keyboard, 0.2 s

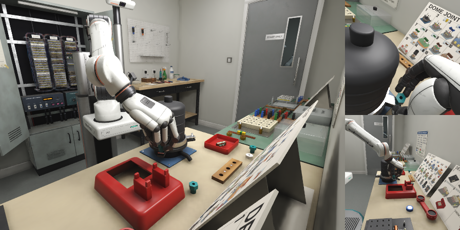R -41 270 566, 7 97 24, 95 1 -32, 29, tips 21 42 176, 34 92 178, 9 92 178, -14 57 93, -31 57 83. Base. Camera 361, 0 29 96, 100 -1 0

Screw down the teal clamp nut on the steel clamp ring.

> d1 s1 q19 l1 x8 thumb 1 4 1 index 0 -5 0 middle 0 -6 0 little 0 -1 1
